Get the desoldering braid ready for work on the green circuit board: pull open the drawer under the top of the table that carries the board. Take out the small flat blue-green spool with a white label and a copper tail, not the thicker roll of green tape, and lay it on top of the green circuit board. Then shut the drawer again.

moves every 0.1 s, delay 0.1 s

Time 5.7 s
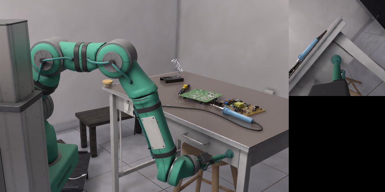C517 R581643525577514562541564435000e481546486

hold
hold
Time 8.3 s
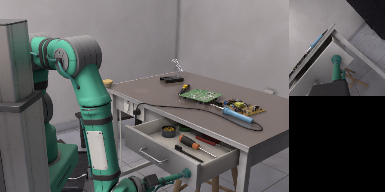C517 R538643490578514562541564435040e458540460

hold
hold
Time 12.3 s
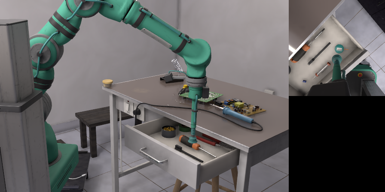C517 R543625512500600500506500400040e457505504

hold
R500499500
R500500500
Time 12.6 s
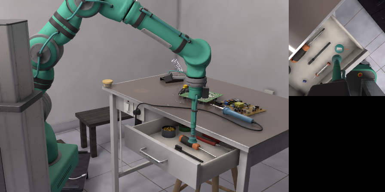C517 R543625512500600500507500400040e457505505

R502507498
R505516496
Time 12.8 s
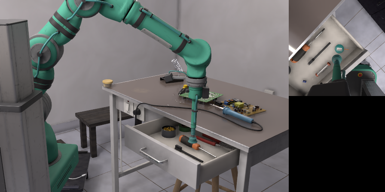C517 R543625512500600500507500400040e457505504

R507527494
R506534495
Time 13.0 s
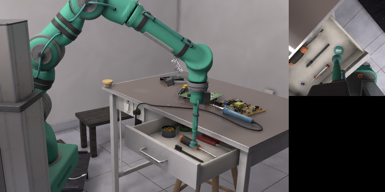C517 R545630511500600500507500400040e459507504

R504533497
R502527498
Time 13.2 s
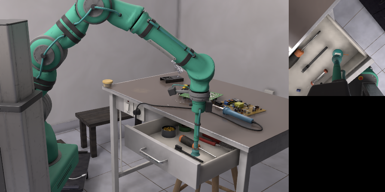C517 R546638510499600500506500400040e463510504

R500519500
R500513500
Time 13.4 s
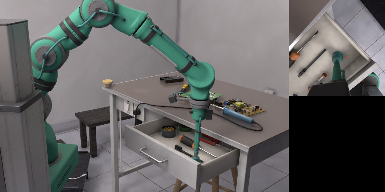C517 R546643510500600500506500400040e467512504

R500510500
R499509500
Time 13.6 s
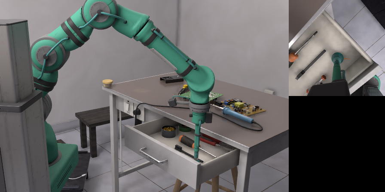C517 R546646510500600500506500400040e468513504

R499505501
hold
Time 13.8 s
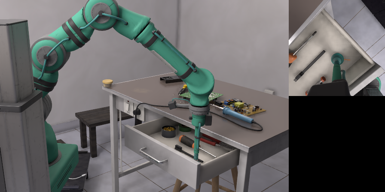C517 R546648510500600500506500400040e469514504

hold
R499500500500500500460
hold
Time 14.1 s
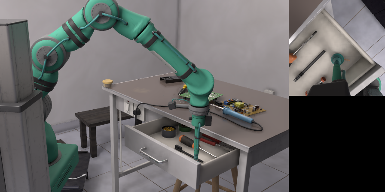C517 R546648510500600500506500400040e469514504

hold
hold
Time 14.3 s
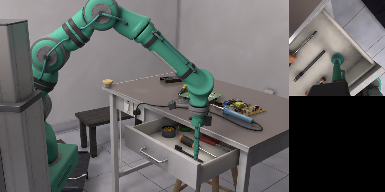C517 R546648510500600500506500400040e469514504

hold
hold
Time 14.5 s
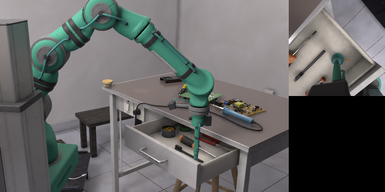C517 R546648510500600500506500400000e469514504

hold
hold
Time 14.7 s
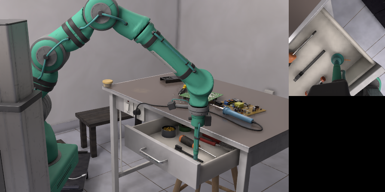C517 R546648510500600500506500400000e469514504

hold
R501499500
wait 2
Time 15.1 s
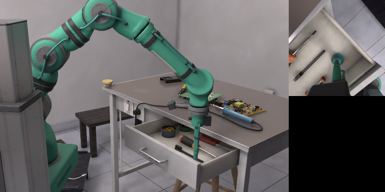C517 R546648510500600500506500400000e469514504

R501500500
hold
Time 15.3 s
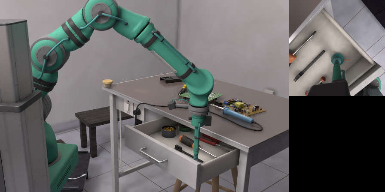C517 R546648510500600500506500400000e469514504

hold
R500491500
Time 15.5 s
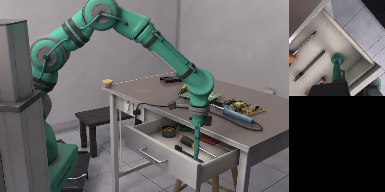C517 R546648510500600500506500400000e469515504

R500481500
R500470500
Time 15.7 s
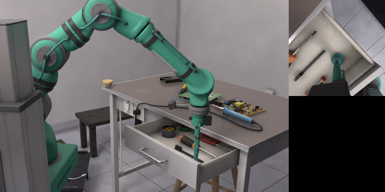C517 R546647510500600500506500400000e468514504

R500462500
R500454500
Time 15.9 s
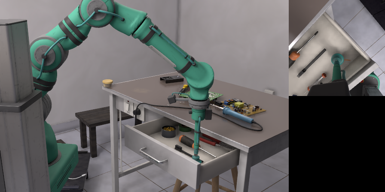C517 R546640509501600500506500400000e465511504

R501450502
R502451507
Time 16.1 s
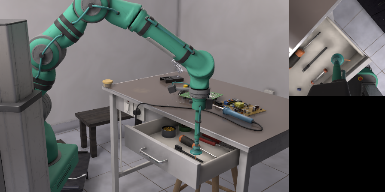C517 R546630509501600500506500400000e461508504

R503454514
R505463523
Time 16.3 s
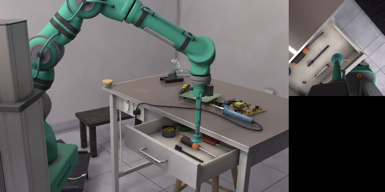C517 R546619511501600500506500400000e458505504

R506474528
R505486524
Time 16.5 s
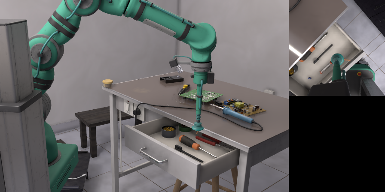C517 R547611515501600500506500400000e456504505

R504493517
R502496509
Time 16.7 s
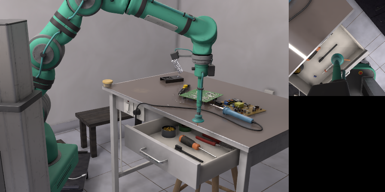C517 R548607521500600499506499400000e457505507

hold
hold
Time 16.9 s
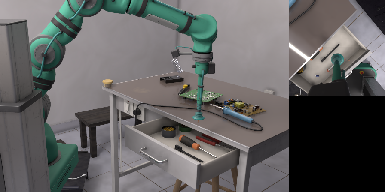C517 R549606523500600500506500400000e457505508

hold
hold
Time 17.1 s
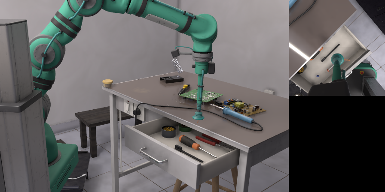C517 R549606523500600500506500400000e457505508

R502500509
R503500520501500500500
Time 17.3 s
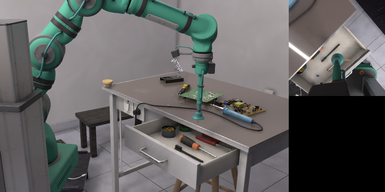C517 R549606523500600500506500400000e457505508

R504499533501500499500
R504499542501500498500
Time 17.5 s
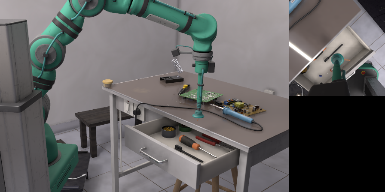C517 R549606529500600501506500400000e458505509

R505499549502500498500
R506498552502500498500
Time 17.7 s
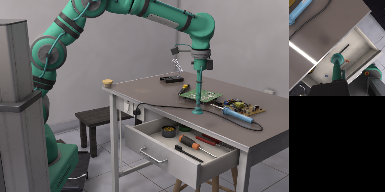C517 R550606539502600501506501400000e459506513

R506499553502500498500
R506498554502500498500
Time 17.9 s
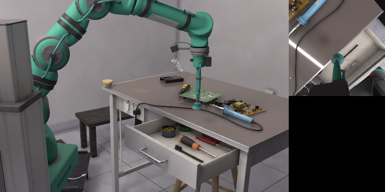C517 R551605550503600502507501400000e460508517

R506498554503500498500
R506499553
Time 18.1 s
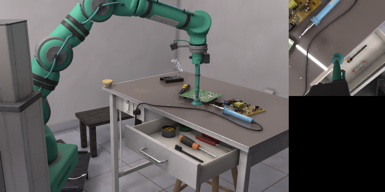C517 R553605562504600503506502400000e462510522

R506499553502500498500
R506499553502500498500
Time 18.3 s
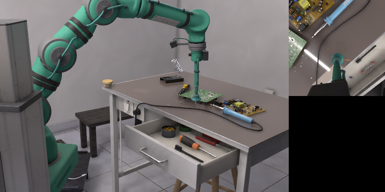C517 R554605574505600504507504400000e464513527

R506498553503500498500
R506499553503500498500
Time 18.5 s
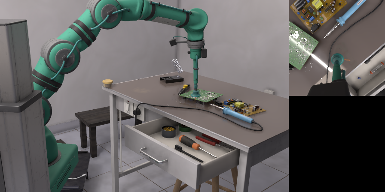C517 R555604586507600505507505400000e467517533

R506499554502500498500
R506499553502500497500
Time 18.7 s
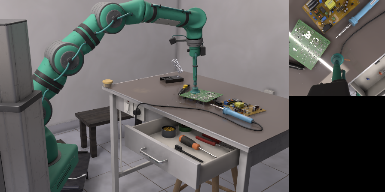C517 R556604597508599506507506400000e469522538

R508505549
R509510545502500498500
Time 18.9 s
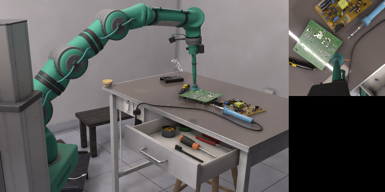C517 R557604609510599507507507400000e472528545

R510518535502500498500
R511521523502500498500
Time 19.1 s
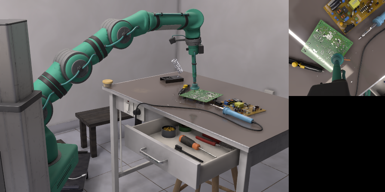C517 R559607618511599508507507400000e475537552

R509519513
R505515506501500499500
